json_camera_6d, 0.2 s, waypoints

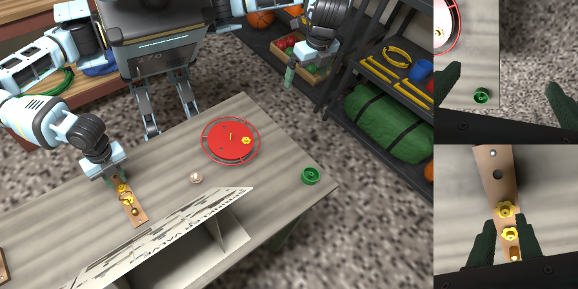R -295 108 859, 10 66 74, 79 -51 34, 26. L 260 -195 851, -2 56 83, 92 -31 23, 110. Base. Camera 833, 1 -56 -83
{"right": {"position": [-0.295, 0.108, 0.859], "rotation": [-0.603, -0.553, 0.575, 0.791, -0.506, 0.343], "gripper": 0.026}, "left": {"position": [0.260, -0.195, 0.851], "rotation": [-0.388, -0.767, 0.511, 0.922, -0.314, 0.229], "gripper": 0.110}, "base": [0.000, 0.000, 0.000]}

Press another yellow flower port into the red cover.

{"right": {"position": [-0.295, 0.119, 0.874], "rotation": [-0.604, -0.554, 0.574, 0.791, -0.506, 0.343], "gripper": 0.026}, "left": {"position": [0.260, -0.195, 0.852], "rotation": [-0.388, -0.767, 0.511, 0.922, -0.313, 0.229], "gripper": 0.110}, "base": [0.000, 0.000, 0.000]}
